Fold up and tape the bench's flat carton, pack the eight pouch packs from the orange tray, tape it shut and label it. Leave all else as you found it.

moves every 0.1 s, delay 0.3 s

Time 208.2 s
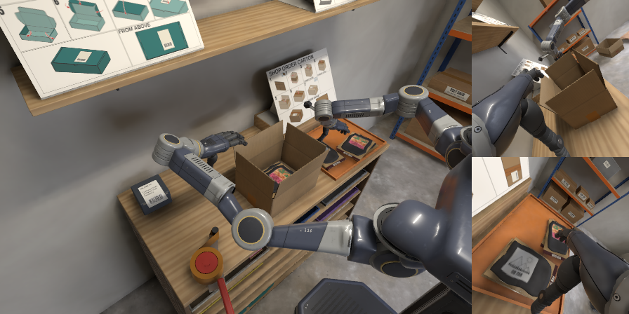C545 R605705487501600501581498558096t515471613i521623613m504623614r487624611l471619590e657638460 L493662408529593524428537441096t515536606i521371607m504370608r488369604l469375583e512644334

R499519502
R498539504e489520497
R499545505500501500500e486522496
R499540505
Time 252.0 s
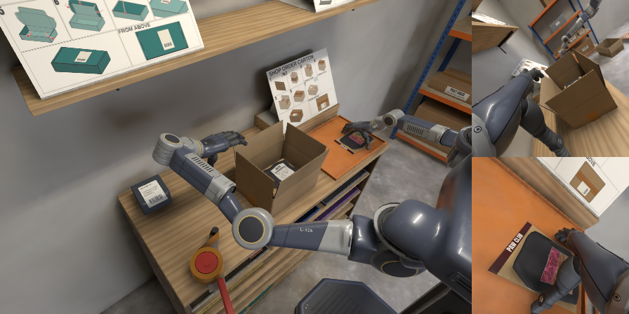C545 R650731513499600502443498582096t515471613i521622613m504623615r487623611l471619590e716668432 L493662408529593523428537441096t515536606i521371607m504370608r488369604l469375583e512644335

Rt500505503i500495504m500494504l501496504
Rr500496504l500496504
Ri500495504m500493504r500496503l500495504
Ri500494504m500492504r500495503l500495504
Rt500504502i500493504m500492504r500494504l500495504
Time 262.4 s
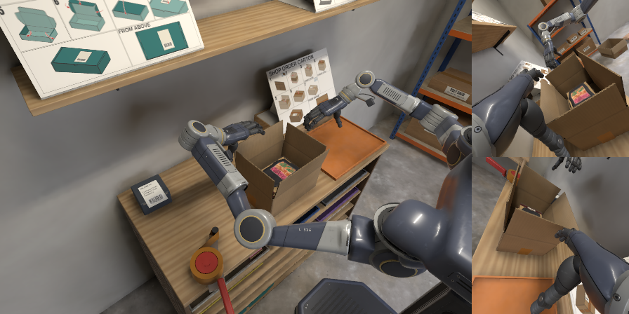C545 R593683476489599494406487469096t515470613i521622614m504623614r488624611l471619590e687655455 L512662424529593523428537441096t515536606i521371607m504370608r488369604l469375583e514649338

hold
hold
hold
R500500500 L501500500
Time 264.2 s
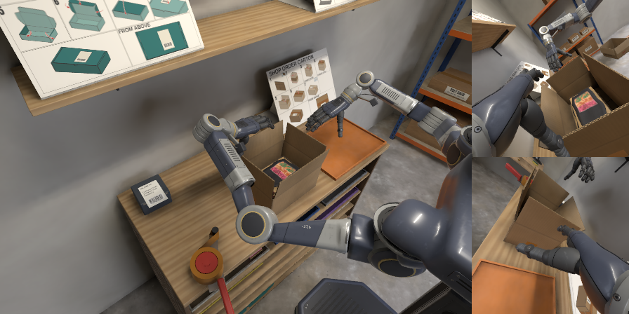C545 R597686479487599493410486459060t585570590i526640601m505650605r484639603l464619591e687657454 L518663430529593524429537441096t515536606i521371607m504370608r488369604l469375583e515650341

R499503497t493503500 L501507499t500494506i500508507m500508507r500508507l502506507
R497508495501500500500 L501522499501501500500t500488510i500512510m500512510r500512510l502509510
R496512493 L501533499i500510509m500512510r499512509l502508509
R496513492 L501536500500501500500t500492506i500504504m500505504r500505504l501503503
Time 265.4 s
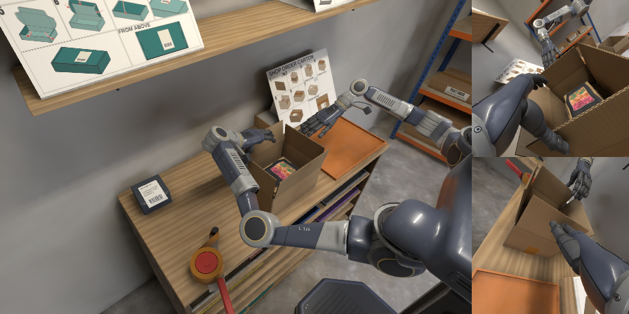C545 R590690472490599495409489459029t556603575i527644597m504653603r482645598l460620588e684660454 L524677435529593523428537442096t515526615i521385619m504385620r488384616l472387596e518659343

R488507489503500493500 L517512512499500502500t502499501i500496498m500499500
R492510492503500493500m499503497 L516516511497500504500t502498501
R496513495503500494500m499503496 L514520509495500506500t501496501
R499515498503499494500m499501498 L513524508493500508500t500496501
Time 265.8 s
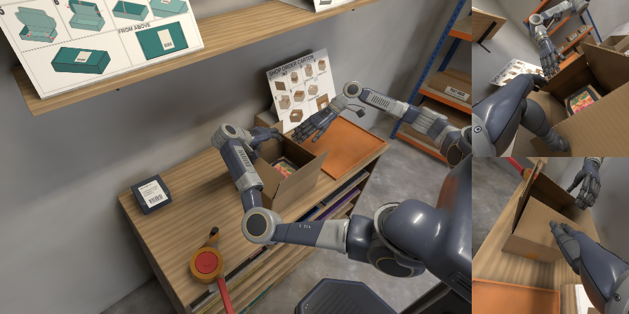C545 R583691466497600499409497460029t556603575i527644597m505651604r482645598l460620588e677657456 L531680441528593523427536441096t515524617i521387620m504385620r488387618l472389598e520660347

R503515502502499495500m499497502 L512526507492500510500t500496501
R507515504m499496503e500500500 L510528506490500513500
R508512504m499496503 L508525504491500512500
R507507504m499499499 L505519502493500509500
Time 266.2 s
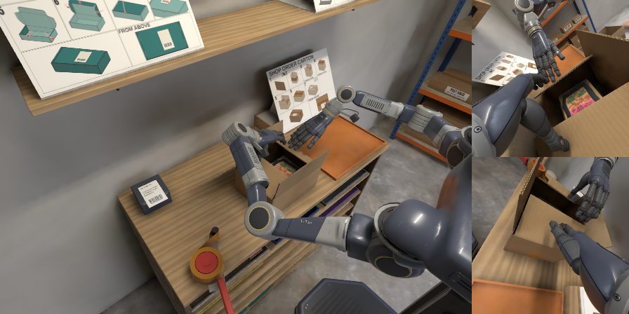C545 R581696465504600502409505459031t556603575i527644597m505656599r482645598l460620588e675657457 L535689444517598514424522439096t515522617i521385619m504384620r488384617l471387596e522659351

R504503503m500501496 L502515500496500505500
R502500501m500500498 L501510499498500502500m499501501
R514494504500502502500m501501498 L501507499m499501501
R538485513497506507500m501501500
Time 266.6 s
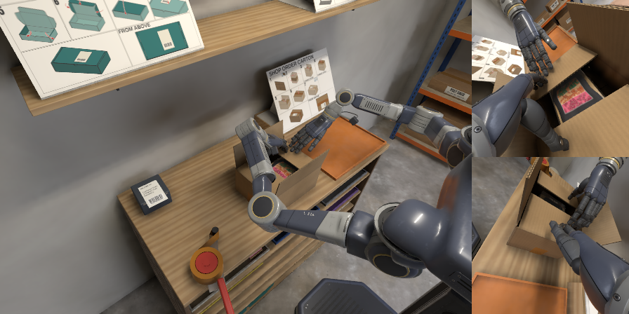C545 R584700467505600503409506459029t556603575i527644597m504651605r482645598l460621588e676657456 L537697446503600503422504438096t515521618i521385619m505383619r488384617l472387596e523657355

R553477509495509512500e556513480
R553473491495509514500e559517471 Le500498501
R545471473496509515500e554521462
R539471461496508515500e548524455 L499503498t500499500
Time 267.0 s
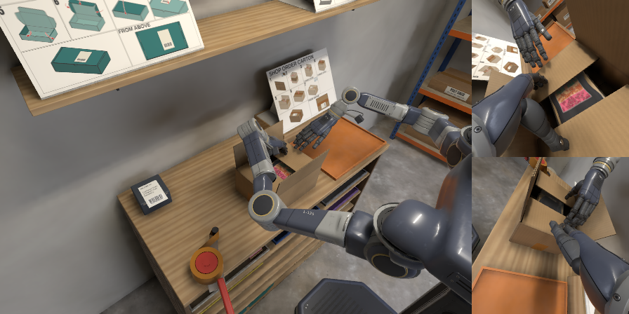C545 R594696470499600500406499465030t556604575i527644597m504654602r482645598l460621588e691660452 L537699446501600501422502438096t516521618i521385619m505384620r488384617l472387596e524658356

R526476455497508515500 Lm499499500
R507486453500508514500 Lt501499500
R486496451502507514500 Lt503500500
R469504450504507514500e495536464 Lt504500500m500499500
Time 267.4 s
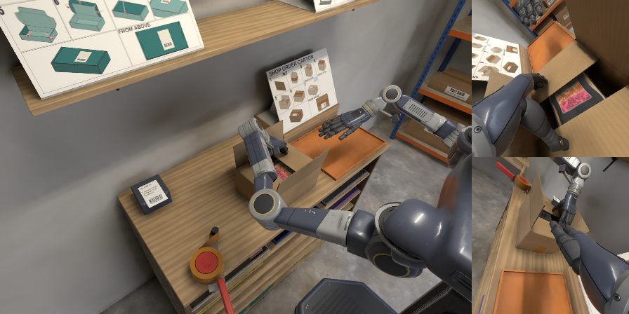C545 R612684458476597496406475478030t556604575i527644597m504653602r482645598l460621588e712671432 L538699446501600501422502438096t515520618i521385619m504385620r488384617l472387596e523657356

R461508451505508514500e487535466
R460509452506507513500e481536463 Lt503501500
R461509455506506513500e477534462
R460509460505505511500e479524475
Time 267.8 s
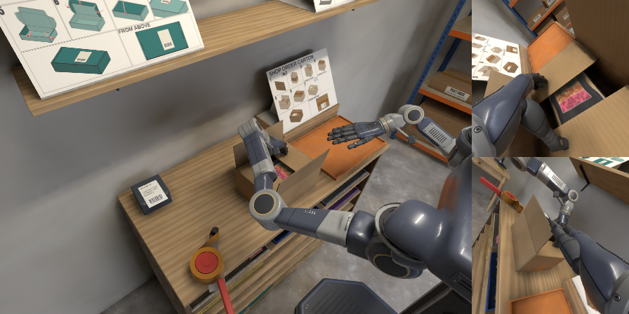C545 R606682440458591503410458486030t556604575i527644597m505653602r482645598l460621588e713683419 L538699446501600501422502438096t515520618i521385619m504385620r488384617l472387596e523657356

R462512468504504508500e482513493
R468516480e484506507 Lt503501500
R476518493501500501500e487503512 Lm499498501
R482518506501500501500
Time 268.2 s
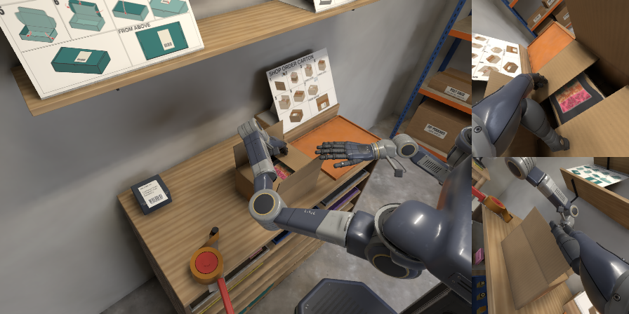C545 R586686420442580516419442491030t556604575i527644597m505653602r482645598l460621588e703698404 L538699446501600501422502438096t516521618i521385619m504385620r488384617l472387596e523657356

R485515516503500502500 Lt501501500
R483510522506499504500
R479509527508500506500
R478513529509500507500i499499501l500502497 Lm500500499
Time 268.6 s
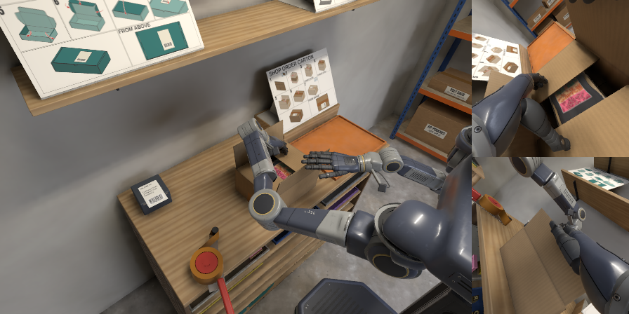C545 R576693419439577518421440491030t556604575i527644596m505653602r482645598l460621588e698699409 L538699446501600501422502438096t517522618i521385619m504384621r488384617l472387596e523657356

R480518526510500507500i499498502l500502497 Lm501500499
R484523521509501506500l500502497 Lt501499500
R490528514506501504500l500501497
R498532503501500500500i499497503 Lt501499501
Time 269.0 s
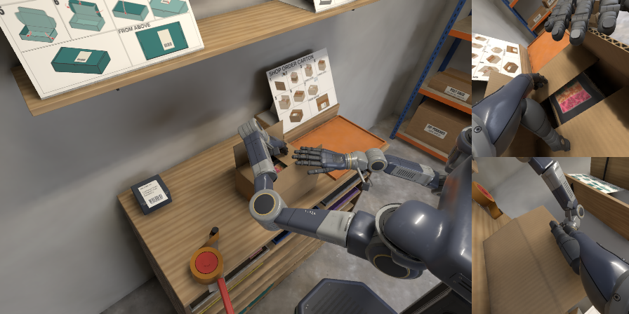C545 R568695429433569525426435483030t556604575i528645595m505654602r482645598l460622587e696697416 L538699446501600501422502438096t517522618i521385619m503384620r488384617l472387596e523657356

R505530494495500495500i499499502l501500498 Lt502500501m501501501
R510523489489500490500i500501500m502497503r501500500l502497501
R512515486483500485500m501498502r502498502l501499498 Lt501499500
R511509486478500482500r502498503l501499498 Lm500501501
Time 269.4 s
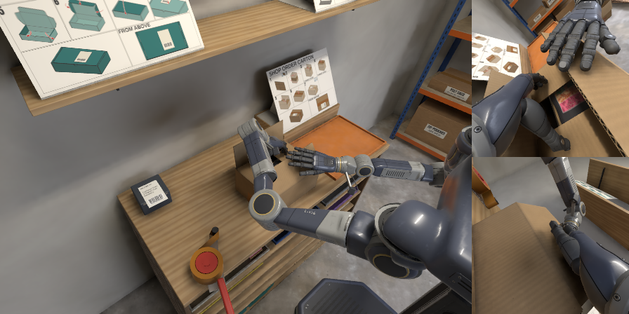C545 R563704435428562531431431477030t556604575i527643597m503656599r482645597l459624585e695694422 L538699446501600501422502438096t518522618i521385619m504383619r488384617l472387596e523657356

R510505488476500479500i500502498r501497504l500502496e483512492 Lt500499500
R508502490475500478500m500497503l500500501e477510500
R507504491477500480500m500497504r501497504
R506509493482500484500r501496504l500498504 Lt501499500m501502500
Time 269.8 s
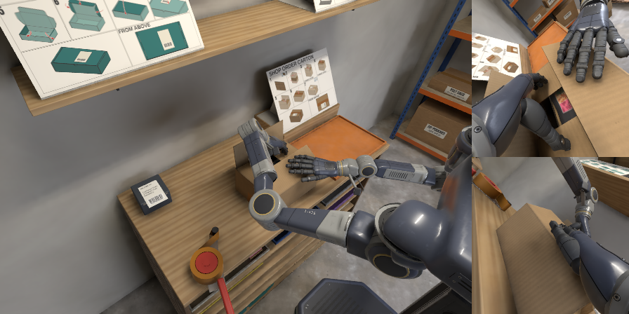C545 R567710429440579515420440492030t556604575i526644597m505654600r482648594l460624582e695696418 L538699446501600501422502438096t518522618i521385619m504384620r488384617l472387596e523657356

R505511495487500488500m500496504r501496505l500498504
Rr501495505 Lm501502501
R503507497497499495500m500495506r500493508 Lt501499500
Rm500496505l499496506 Lm501503501
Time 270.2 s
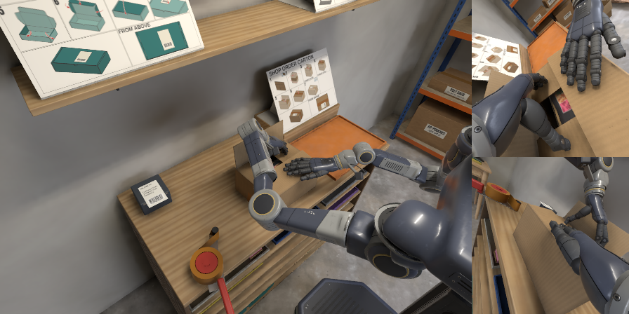C545 R571712425462592488407463508031t556604575i526644597m504655600r482648594l460625582e688698420 L538699446501600501422502438096t518522618i521385619m504384620r488384617l472387596e523657356

Rm500495506l499495506 Lt502500501
Rm500494507r500492508 L500495498t501500500
R502509498m500494507r500492509l499496505 L499475497499498500500m501503501
Rm500494507l499494507 L497459495500494500500t500499500
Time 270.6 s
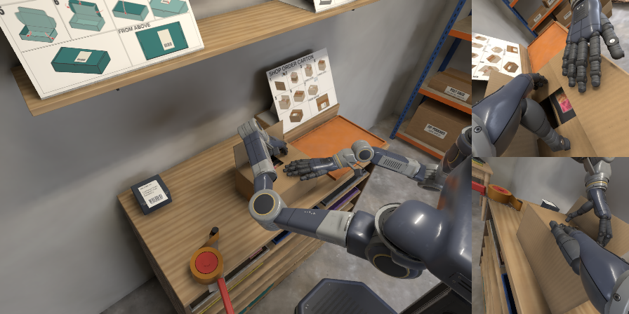C545 R571712425464592484407466509031t556604575i526644597m505655599r483648593l460626581e687698421 L538699446501600501422502438096t518521617i521385619m504383620r488384617l472387596e523657356

Rm500493507r499492509 L494456494500487500500t497500500m499499500e488480489
Rm500493507l499493507 L491463493499480500500
Rm500493507r499491510l500493507 L488469493499474500500
Rr500491510 L486472493500470500500
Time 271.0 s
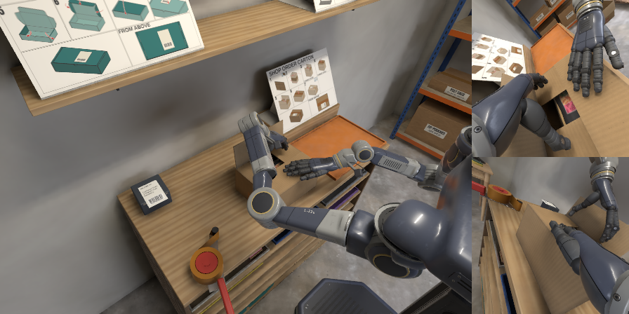C545 R571712425464592485407465509031t556604575i526644597m505655600r483647594l460625582e687698421 L537690445501600501424501434096t518521618i521385619m505386620r488384617l472387596e522653355

Rm500494507r500491510l500494507 L486475493500470500500
Rm500494507r500490510 L486478494499471500500m500499500e492482485
Rr500490510l500493507 L484483497498471499500e494480489
Rr500490510l500493507 L482488499498471499500
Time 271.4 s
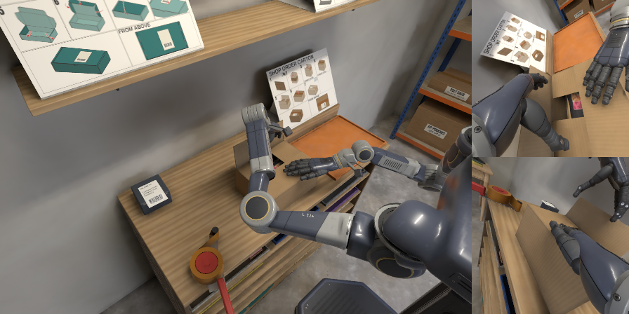C545 R571711425463592485407464509030t556604575i526644597m504653602r482646596l460624584e687698421 L532675442500600501454501411096t516521618i521385619m504385620r488384617l472387596e516647346

Rr500490510 L480493501497472499500
L478498503496472499500
Rr500490510 L477504505496472498500
Rr500490511l500493507 L481515505496476498500
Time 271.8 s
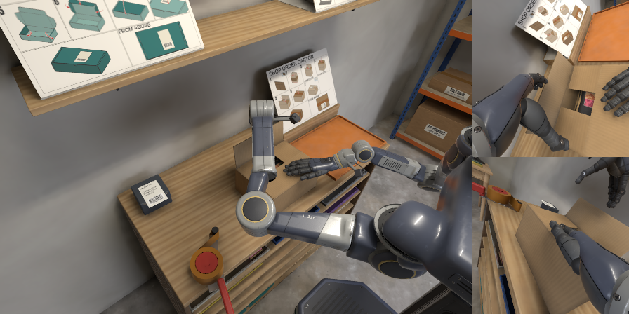C545 R571711425463592485407464509030t556604575i526644597m504653603r482646596l460623584e687698421 L525668440501600499496499400096t516521618i521385619m504384620r488384617l472387596e513639341

Rm501495505e497497505 L489530502498485500500e501507503
Rr500489511 L497535499499494500500e500513499
L500521498
Rl500493507
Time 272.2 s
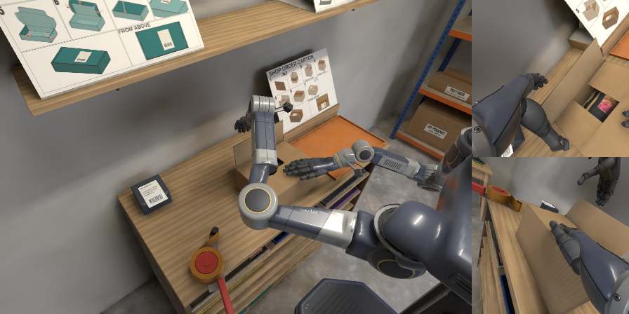C545 R571711425463592485407464509030t556604575i526644597m504653603r482646597l460623585e687698421 L515670442506600494535492407096t516521618i521385619m504384620r488384617l472387596e514636345

R504512497m500496504r499490509
Rr499490510
Rl500493508 L504498496t499494504i500506504m500508504r500508504l500506505
Rm501496504 L511494486t499489506i500511506m500513505r500514505l500510507
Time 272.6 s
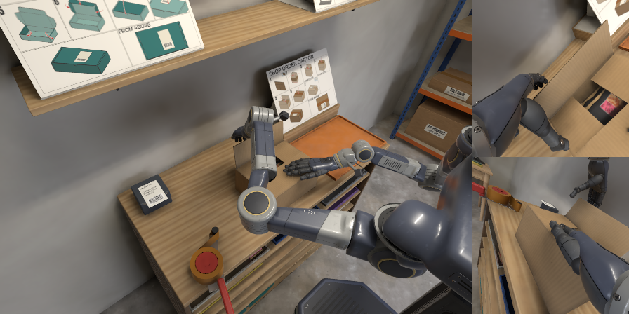C545 R571711425463592485407464509030t556604575i526644597m504652603r482645597l460623585e687698421 L514680442506600493540491409096t516521618i521385619m504384620r488384617l472387596e514639344

L517492479i500512506m500513504r500513504l501509506
Rm500497504r500489511l500494506 L517495478t500497500i500501500m500499499r500504501l501504503
Rm500497504l500494507 L516500480t501489502i500505501m500498499e496500485
Rl500494506 L516503481500500500500t501474502i500513502m500503500e497499487
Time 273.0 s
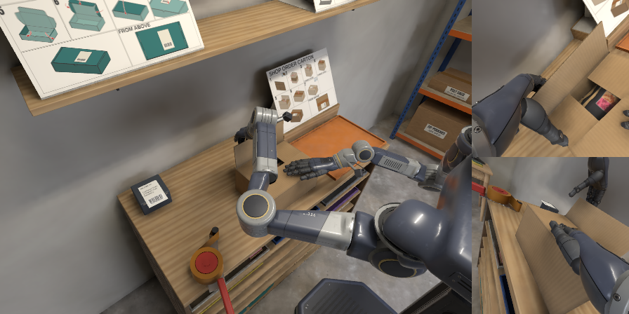C545 R571711425463592485407464509030t556604575i526644597m504653603r482645597l460623585e687698421 L517678438506600494540492409096t515514622i521392623m504394625r488395621l471395602e513639342

Rm500497503 L516506482t501460500i499522504m500510501r500499500e497502486
Rl500493507 L515511483499500499500t501468499i500521504
L513515485497501498500t499521499i502503502m500501501r500503500l499501501
Rr498490509 L510518489497501498500
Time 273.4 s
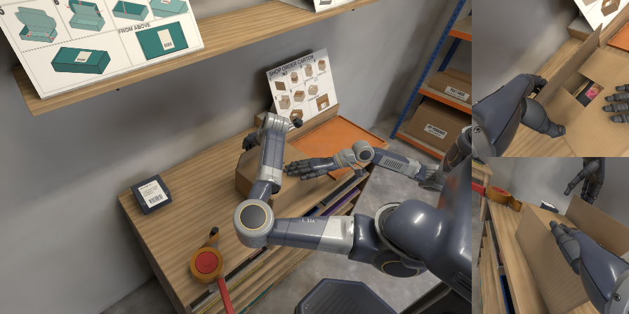C545 R571711425463592485407464508029t556604575i526644597m505652603r483645598l461623586e687697421 L524678430505600494541492409083t515493625i520395623m504397624r488396621l473399604e512639335

Rm498499501 L508521492
Rm498500500l499495504 L505524495
Rr498491508l499495504 L502525498500501500500i501504501
Rl499495504 L500525501502500502500i501504501e501510496
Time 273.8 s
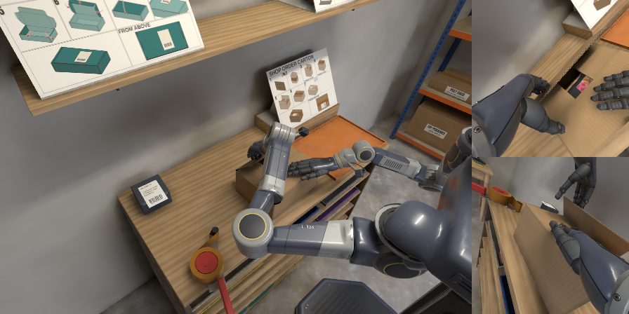C545 R571711424463592486407463508029t556604575i526644597m506652604r484644599l461622587e687698421 L528684424506600493541491409089t515502625i521397625m504399625r488398621l472400605e511642330

Rm499500500r497491508l499496503 L499522502503500504500e501509496
Rm499500499l499497502 L498518503503500504500
Rr497492508l498497501 L497514503503500503500
Rm499500500l498498500 L498510501i499499500m500498500
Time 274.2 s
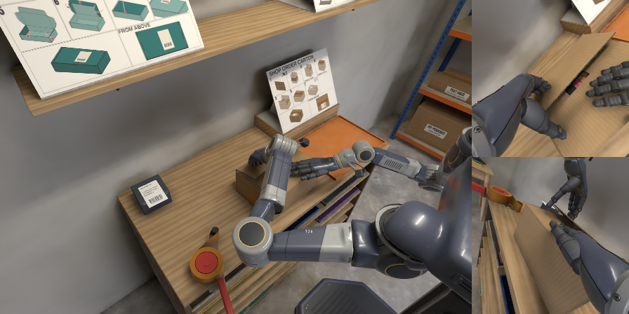C545 R571711424463592486407464508029t556604575i526644597m504652603r483644598l461622587e687698421 L529692424504600497541496409092t514507624i522401626m504400625r488399621l472400605e511647328

R502507499r497490510l498499500 L499507500m500496501
R501493500r497490510l498499499 L499505501i499499500m500495501
R495485502498504495500l499500498 Lm499495501
R482489504503513497500m501501500r498493506l499502496 Lm499494500
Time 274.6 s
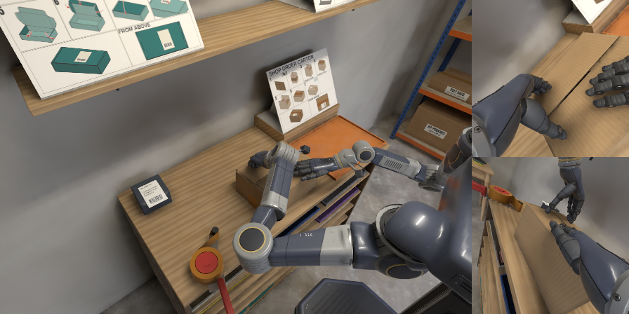C545 R571711424464592486407465508030t556604575i526644597m504653602r482645597l460623585e687698421 L528696425499600502541502409090t514507624i521400626m505402625r488399621l472400605e512651326

R472496506508521499500r499498502l501503497 Lt501500500m499493500
R466501506510525500500r500501499 Lt501499500
R467504507510524501500r501504497 Lm500494500
R473508506509519501500r502507493l500502498
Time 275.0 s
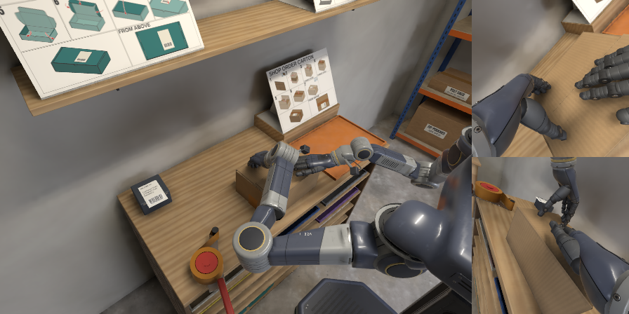C545 R566707426465593493407467519030t556604575i526644597m504654602r480636606l459621587e681697424 L528696425499600501541501409092t514508624i521400626m504402625r488399621l472400605e512651326

R481512504506513501500r502506493
R489517503503507501500r501504495 Lt501498501
R496517502
R499511500501500500500m500496503 Lm499497500
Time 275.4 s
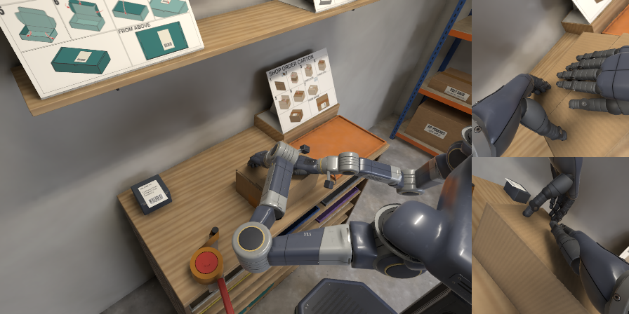C545 R552710430466592517418462543030t556604575i526644597m504654602r482643599l460624584e664702419 L528696425500600501541501409094t515508624i521400626m504398625r488399621l472400605e512650326

Ri501499500m500496504 Li500499499m499498500l500499500
Rm500498501r500500501 Lt500495501i500501500m500501500
Rt499500500 Lt500490502i500503501m500503501
Ri501499501r500499502 L497496498t501489502i500504501
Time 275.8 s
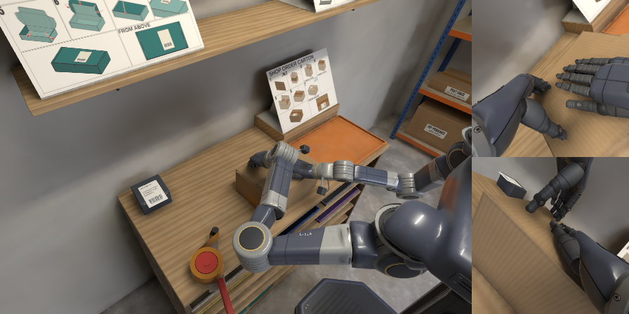C545 R550713430464591520420459543030t556604574i526645596m504654601r482645596l460624584e664704416 L528696425500600501541501409094t515507624i521400626m504396625r488399621l472399604e512650326

Ri501500500m500498502r500499501 L490474493t501497500i500498499m500500499r500496499l500496498
Rt499500501i501499500r500498502 L486460490t500512496i500489496m500492497r500491498l501495497e496479491
Ri501500499m500498502 L492472493t500519494i500486495m500489497r500489497l501493495e497484494
Ri501499500m500498503 Lt500515495i500490496m500492498
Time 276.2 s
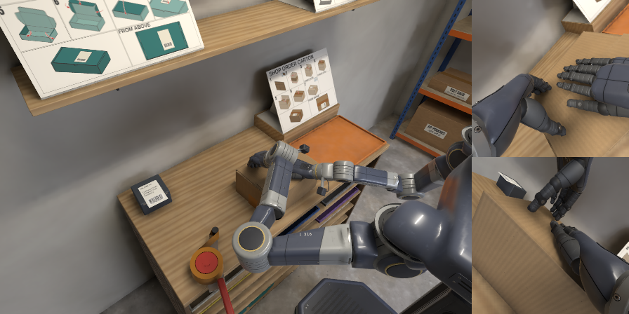C545 R550713430464591520420459543030t555604573i526644597m504654600r482646597l460624584e664704416 L527694424500600500541500409083t515499626i521403627m504399626r488398621l472400605e512650326

Ri501500498 Ll499495497
Rt499500502i501499499
Ri502501496r501499502
Rt500499502i502501497 Ll499497498
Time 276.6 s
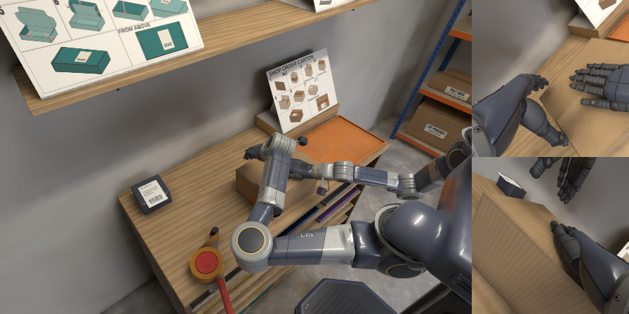C545 R550713430464591520420459543029t555604574i526644597m504654601r482645597l460624584e664704416 L524685422500600500541500409096t515517620i521389621m504388622r488387618l473396602e511644323

Rt501499501i502502495m501498503r501499501 L499499498500499500500
Ri500499499r501498502 L492499495500497500500e500506494
Ri499498503m501497504 L481499488501494500500e502515488
Rt501499502i499497505m500498503r500499501 L469499479501490499500e504523481
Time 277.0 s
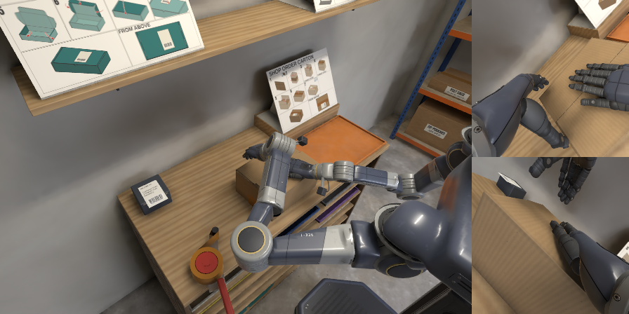C545 R550713430464591520420459543030t555604574i528645593m504655600r482646597l460624584e664704415 L524685422500600500541500409096t515518620i521388621m504388622r488387618l472391599e511644323

Ri499499503 L459498469501485499500e507530476
Rt502498502m500499502 L451499458500480499500e511536471
Rt499499502i499500500m500498502r500499500 L445502444500476498500e517540468
Rt501499502i500499502m500497503r500499499 L444506430499473496500e524544467
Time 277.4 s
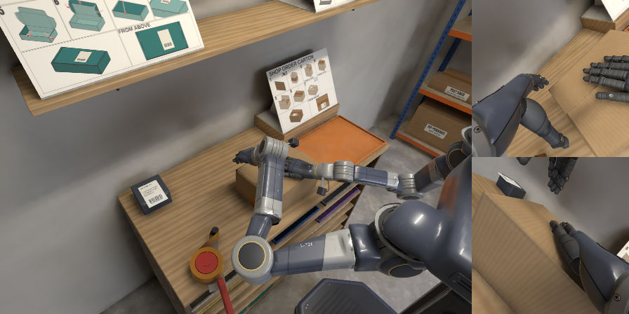C545 R550713430464591520420458543030t556604574i527644596m504654601r483645598l460624584e664704415 L511684413501600502555501416096t515518620i521388621m504388622r488387618l472390599e512654315

Ri500500501m500498502r500500499 L448511417499470494500e530545469
Rr500500498 L456516407498467492500e535543472
Rt502499501m501499500r500501496e498497507 L468520401497467491500e538540478
Rt501499501r500502495 L483524402497468489500e539536484
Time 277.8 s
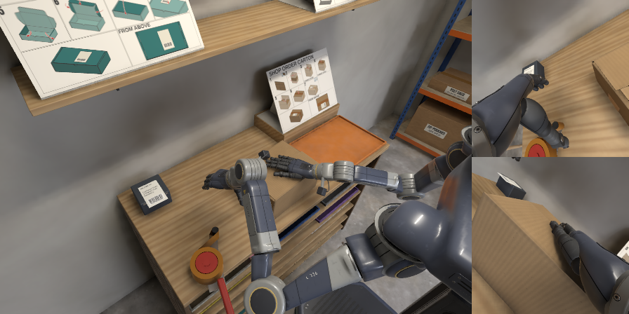C545 R550713430464591520420458543029t555604575i527644597m504653603r482644599l460624584e664704415 L490686388505600503579497439096t515518620i521388621m504388622r488387618l471390598e519668304

Ri500500499m501499500r500503494 L498526408498470488500e538532489
Rt501499501m501499500r500501500 L508524420498473488500e533526494
Rt502499501i500499500m501498501r500500502 L514521436499478489500e527519498
Ri500500501m501499499r500498504 L515517454499484491500e520513500
